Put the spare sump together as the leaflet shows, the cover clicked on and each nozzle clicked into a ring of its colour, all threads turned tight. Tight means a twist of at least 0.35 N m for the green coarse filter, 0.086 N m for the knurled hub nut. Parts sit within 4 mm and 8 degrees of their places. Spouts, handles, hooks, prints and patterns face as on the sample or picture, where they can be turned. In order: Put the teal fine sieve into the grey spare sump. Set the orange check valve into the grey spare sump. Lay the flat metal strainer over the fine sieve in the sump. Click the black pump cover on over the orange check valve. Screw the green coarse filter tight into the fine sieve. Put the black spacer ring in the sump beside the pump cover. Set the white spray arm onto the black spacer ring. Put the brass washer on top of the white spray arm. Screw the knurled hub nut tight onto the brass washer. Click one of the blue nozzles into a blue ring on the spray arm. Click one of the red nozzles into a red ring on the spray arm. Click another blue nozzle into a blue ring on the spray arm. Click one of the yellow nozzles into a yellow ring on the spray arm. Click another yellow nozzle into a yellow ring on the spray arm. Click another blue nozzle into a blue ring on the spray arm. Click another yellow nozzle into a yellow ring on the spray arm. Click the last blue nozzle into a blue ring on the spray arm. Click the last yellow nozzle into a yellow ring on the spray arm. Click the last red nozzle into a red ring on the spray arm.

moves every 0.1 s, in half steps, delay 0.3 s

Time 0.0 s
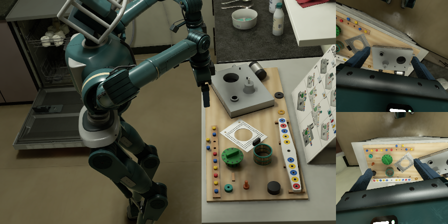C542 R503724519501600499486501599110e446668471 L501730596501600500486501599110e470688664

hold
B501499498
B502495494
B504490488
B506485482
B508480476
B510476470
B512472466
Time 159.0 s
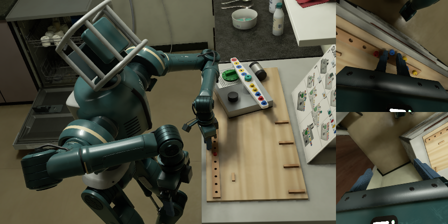C542 R478724414500600499537501593110e405668401 L504795528501600500476501597023e513746602

L500516500
L500510500
L500506500499502498477
hold
L500500500500500500500
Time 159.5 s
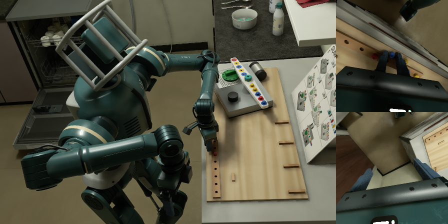C542 R478724414500600499537501593110e405668401 L504799528501600500476501597023e512748602

hold
L500498500
L500488500
L503476503
L515458524
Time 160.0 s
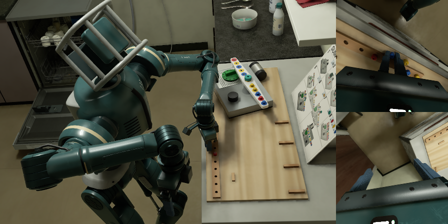C542 R478724414500600499537501593110e405668401 L504800528501600499476501597014e512748603

L529444552
L542450577
L551464590
L555470598
L558472601
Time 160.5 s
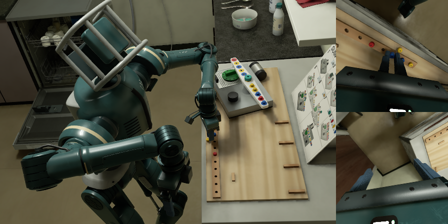C542 R478724414500600499537501593110e405668401 L509789538501600499476501597014e508738613

L556474599
L556474599
L556472599
L556472599
L556474599
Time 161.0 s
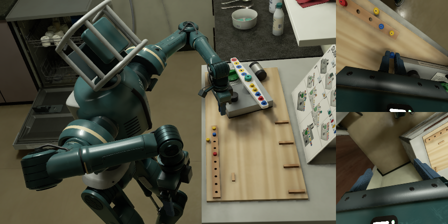C542 R478724414500600499537501593110e405668401 L525781565501600499476501597014e490723633

L556474599
L556474599
L556474599
L555476598
L551482590
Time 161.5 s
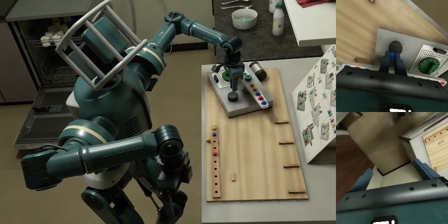C542 R478724414500600499537501593110e405668401 L540773592501600499476501597014e480716638

L539502567
L524520543
L511518519
hold
hold
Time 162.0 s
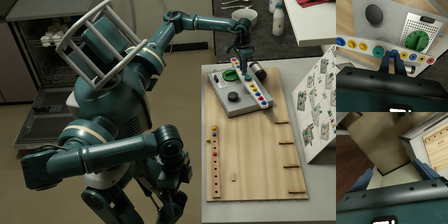C542 R478724414500600499537501593110e405668401 L552771613501600499476501597014e480716638

hold
L497504500
L497508500500500503500
L497510500
L500512500500500500500
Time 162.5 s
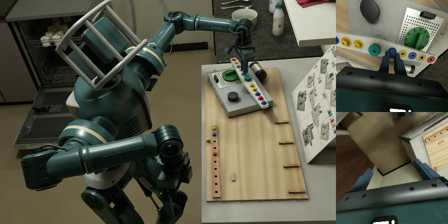C542 R478724414500600499537501593110e405668401 L552772614502600500476501597014e480716638

L500514500
L500518500
L500522500
L499528498
L499536498
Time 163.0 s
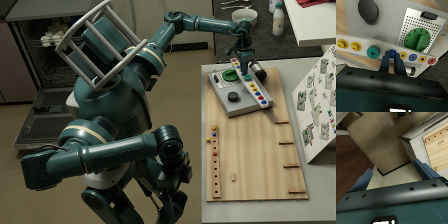C542 R478724414500600499537501593110e405668401 L552775614501600500476501597014e480716638

L499540498
L499536498
hold
hold
L499522498
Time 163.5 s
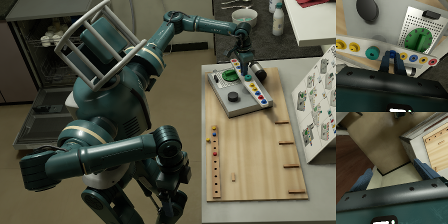C542 R477724414500600499537501593110e405668401 L552776614503600500476501597014e480716638

L499510498
L499502498
L499498498500502503510
L499498498500500500506
L500498500500500500500
hold
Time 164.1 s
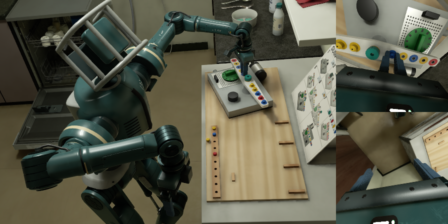C542 R478724414500600499537501593110e405668401 L552776614501600500476500597014e480716638

L502498499
L502486499
L499474496500500500503
L486468478
L471470454
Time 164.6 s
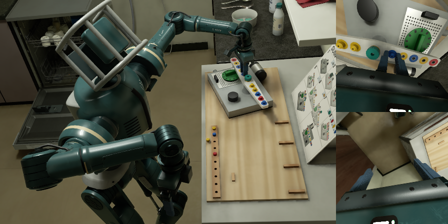C542 R478724414500600499537501593110e405668401 L552775614501600500476500597020e481716638

L454492428
L441518411
L436534402
L436538402
L436540402
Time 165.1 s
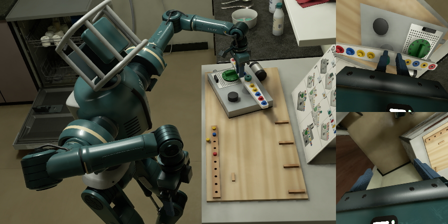C542 R478724414500600499537501593110e405668401 L543771599501600500476500597023e478715639

L438540400
L438540400
L438538403e550536473
L438538403e557540465
L439538402
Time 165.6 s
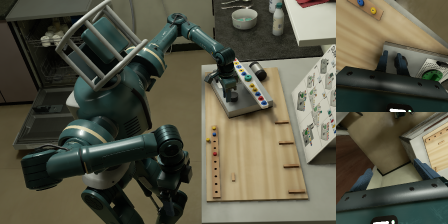C542 R478724414500600499537501593110e405668401 L526782572501600500476500597023e486721635

L438538403
L442536408
L452530425
L467520449
L482510473
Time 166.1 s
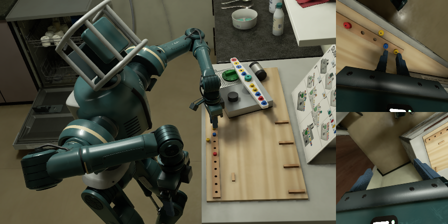C542 R478724414500600499537501593110e405668401 L509792546501600500477500597023e502736621

hold
hold
hold
L501510502
L501520502
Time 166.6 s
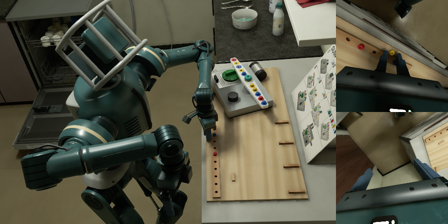C542 R478724414500600499537501593110e405668401 L504795539500600500476500597023e507741614

L501522502
L502518499
L500512500
L500506500499500498478
hold
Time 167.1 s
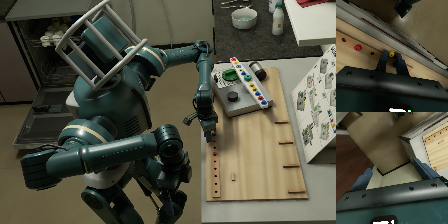C542 R478724414500600499537501593110e405668401 L504799539500600500476500597023e506743614

L500500500500500500500
hold
L500498500
L500488500
L502474506
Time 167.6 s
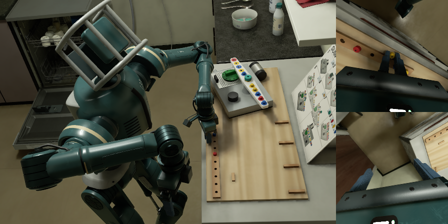C542 R478724414500600499537501593110e405668401 L504800539501600499476501597014e505743614

L516456528
L533444556
L546450581
L554462599
L559468608
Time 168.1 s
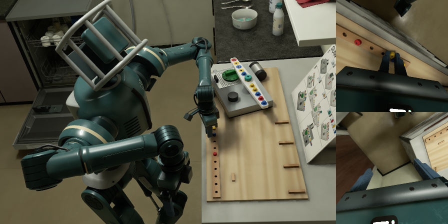C542 R478724414500600499537501593110e405668401 L508791545501600499476501597014e503736620

L561470608
L560470607
L560470607
L560472607
L560472609
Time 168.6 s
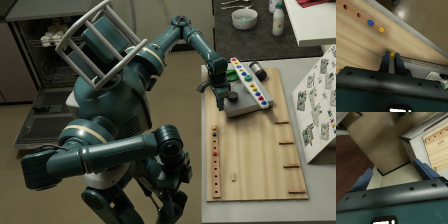C542 R478724414500600499537501593110e405668401 L524781573501600499476501597014e483718637

L559472608
L560470607
L560472607
L556476602
L544494578
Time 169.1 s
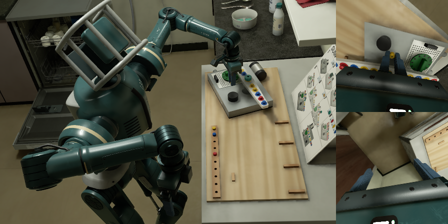C542 R478724414500600499537501593110e405668401 L540773603501600499476501597014e474712640

L529514552
L515514524
hold
hold
hold
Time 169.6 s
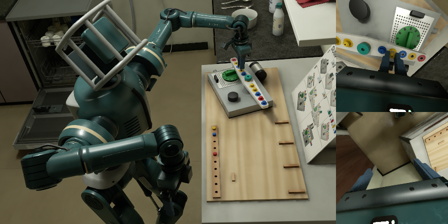C542 R478724414500600499537501593110e405668401 L550772622501600499476501597014e477713639

L500502500
hold
L500502500
L499506498
L499510498
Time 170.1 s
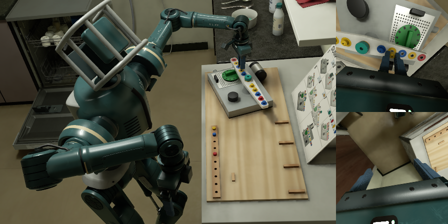C542 R478724414500600499537501593110e405668401 L550772622501600500476501597014e477713639

L500512500
L500514500
L500516500
L499520498
L500526500501500502500
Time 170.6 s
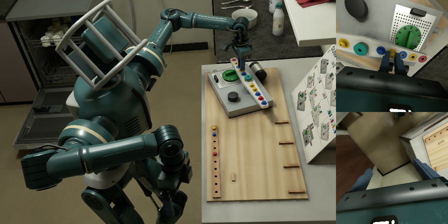C542 R478724414500600499537501593110e405668401 L550775621501600500476501597014e477713639

L500532500
L500538500
L500540500
hold
hold
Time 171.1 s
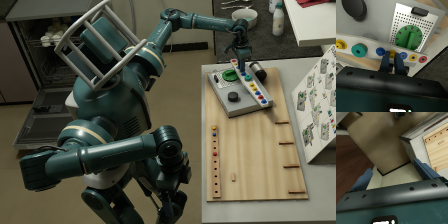C542 R478724414500600499537501593110e405668401 L550777621502600500476500597014e477714639

hold
L499520498
L499508498
L500500500
L500496500498500501510
L500496500500500500506
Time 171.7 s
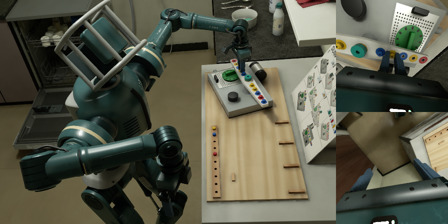C542 R478724414500600499537501593110e405668401 L550776621501600500476500597014e477714639

hold
hold
L502498499
L502488499
L499476496500500500503
L486476478
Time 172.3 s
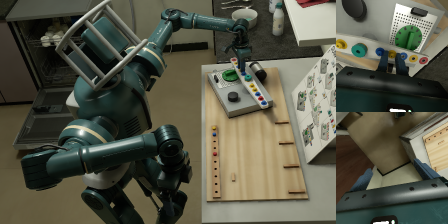C542 R478724414500600499537501593110e405668401 L550776621501600500476500597020e477714639

L476484454500502500500e490500506
L463502429e490502503
L454522410500502500500
L449534401498504501500
L449536398498504501500
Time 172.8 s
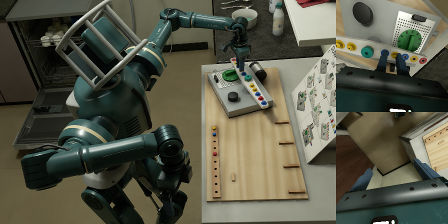C542 R478724414500600499537501593110e405668401 L547771614501600500477500597023e475713640

L448536400498504501500
L449534401498504501500
L449534401500504500500
L449536401500504500500
L449534401
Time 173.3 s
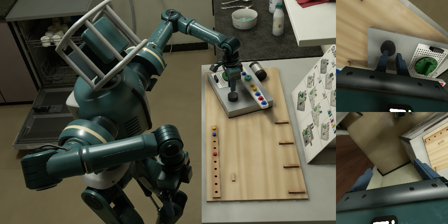C542 R478724414500600499537501593110e405668401 L533780587501600500480500598023e480716638

L449534401498502501500e560546462
L451534403498504501500
L454532407
L462526425500502500500
L474518448
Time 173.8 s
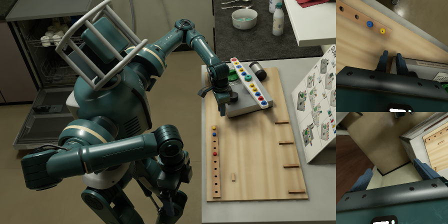C542 R478724414500600499537501593110e405668401 L519790560500600500483500599023e495728629

L485510473
hold
L500500500
hold
hold
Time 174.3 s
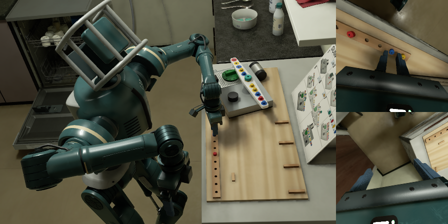C542 R478724414500600499537501593110e405668401 L511795545501600500485500599023e503737620

L502508499
L500518500499500498500
L500520500
L500516500
L502512499
L500506500500500500478
